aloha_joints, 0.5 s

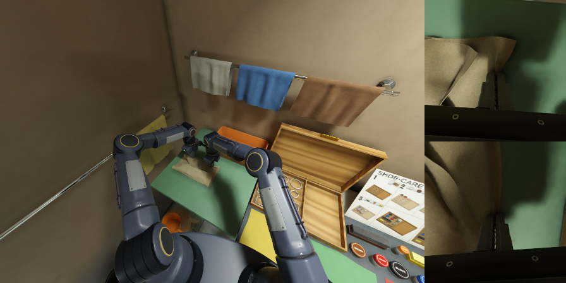R joints -28 84 16 45 -36 67 -25, 547 156 13, 1 1 -100, 96 -27 0, 2. L joints 35 65 47 70 -68 70 -82, 585 300 13, 1 -1 -100, 96 -26 1, 2. Torso joints 579. Base. Head 15 45. Camera 52 23 736, 68 18 -71, 26 -97 0
[0.613, 1.140, 0.821, 1.226, -1.192, 1.218, -1.436, 0.02, -0.480, 1.463, 0.283, 0.794, -0.636, 1.162, -0.428, 0.02, 0.579, 0.000, 0.000, 0.000, 0.260, 0.787]

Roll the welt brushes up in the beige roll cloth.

[0.620, 1.079, 0.837, 1.264, -1.159, 1.245, -1.434, 0.03, -0.494, 1.406, 0.288, 0.834, -0.625, 1.186, -0.413, 0.03, 0.579, 0.000, 0.000, 0.000, 0.263, 0.786]
